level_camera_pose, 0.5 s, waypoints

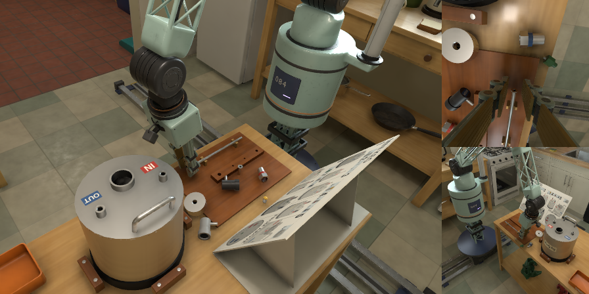R -34 676 630, 18 97 16, -68 0 73, 28. Camera 720, 6 69 72, 100 -9 0
R491669407518597516432500573028

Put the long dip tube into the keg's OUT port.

R492670407517597516432500573000
